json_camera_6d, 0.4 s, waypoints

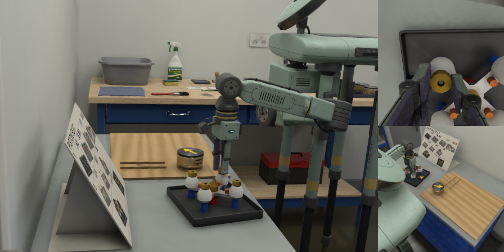R 101 121 1387, -5 97 25, 34 26 -90, 24. Base. Camera 1415, 5 -97 -25
{"arm": {"position": [0.101, 0.121, 1.387], "rotation": [0.939, -0.039, 0.341, 0.340, 0.256, -0.905], "gripper": 0.024}, "base": [0.000, 0.000, 0.000]}

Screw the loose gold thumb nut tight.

{"arm": {"position": [0.102, 0.121, 1.386], "rotation": [0.891, -0.069, 0.449, 0.451, 0.250, -0.857], "gripper": 0.038}, "base": [0.000, 0.000, 0.000]}
